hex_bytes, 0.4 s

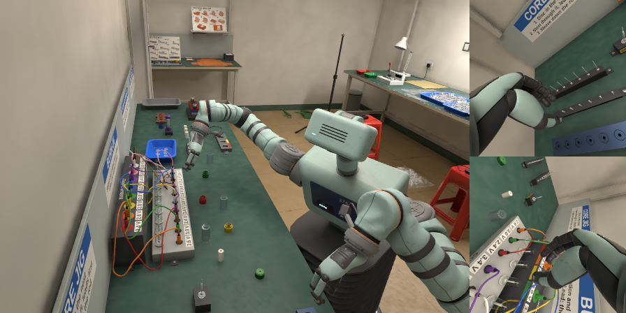R -139 522 961, -46 89 -5, 6 -2 -100, 27, tips 13 19 104, 20 58 105, 5 59 105. L 207 519 445, 0 100 1, 83 0 55, 22, tips 12 -22 105, 20 -56 106, 6 -56 105. Base. Camera 747, 2 45 89, 100 -5 0

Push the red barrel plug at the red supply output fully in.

8087FD7F28057F97FDAB38008008008008008008008008007FC80E7FA803808800B9B8008008008008008008008008008BC96B91A
